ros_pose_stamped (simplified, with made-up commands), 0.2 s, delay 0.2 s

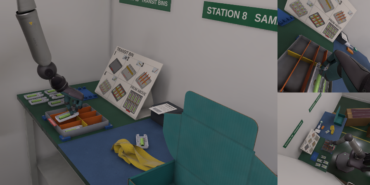R 522 -74 75, -3 1 -100, 99 -16 -3, 0, tips 15 37 124, 17 51 125, 7 44 64, -10 42 57, -22 41 52. Base. Camera 36 -1185 651, 56 74 -37, 81 -59 5
pose: {position: {x: 0.5219, y: -0.0745, z: 0.0748}, orientation: {x: -0.762, y: -0.647, z: 0.007, w: 0.013}}
gripper: {position: 0.0000}
thumb: {thumb_x: 0.0149, thumb_y: 0.0374, thumb_z: 0.1236}
index: {index_x: 0.0171, index_y: 0.0508, index_z: 0.1245}
middle: {middle_x: 0.0066, middle_y: 0.0443, middle_z: 0.0639}
ring: {ring_x: -0.0100, ring_y: 0.0417, ring_z: 0.0570}
little: {little_x: -0.0218, little_y: 0.0414, little_z: 0.0517}
base: {forward: 0.0000, left: 0.0000, turn_left: 0.000}

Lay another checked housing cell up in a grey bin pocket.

pose: {position: {x: 0.5223, y: -0.0743, z: 0.0715}, orientation: {x: -0.762, y: -0.647, z: 0.007, w: 0.013}}
thumb: {thumb_x: 0.0169, thumb_y: 0.0434, thumb_z: 0.1216}
index: {index_x: 0.0179, index_y: 0.0455, index_z: 0.1226}
ring: {ring_x: -0.0100, ring_y: 0.0427, ring_z: 0.0570}
little: {little_x: -0.0214, little_y: 0.0414, little_z: 0.0515}
base: {forward: 0.0001, left: -0.0001, turn_left: 0.000}
